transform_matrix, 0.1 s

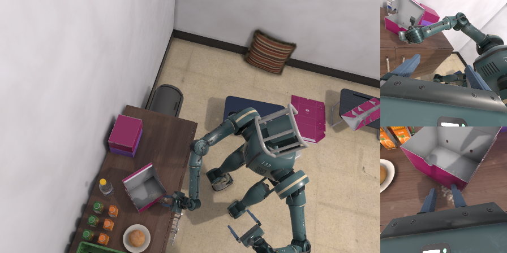R 625 -97 853, 51 -57 -65, -67 -73 11, 36. L 386 215 1092, 0 -95 -31, -94 -11 32, 110. Camera 847 225 2602, -31 -33 -89, -85 52 9
right matrix: 0.541 -0.671 0.507 0.625 -0.378 -0.732 -0.566 -0.097 0.751 0.115 -0.650 0.853; gripper: 0.036
left matrix: 0.341 -0.940 0.001 0.386 -0.293 -0.107 -0.950 0.215 0.893 0.323 -0.312 1.092; gripper: 0.110

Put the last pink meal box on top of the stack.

right matrix: 0.508 -0.735 0.450 0.617 -0.426 -0.668 -0.610 -0.123 0.749 0.118 -0.652 0.853
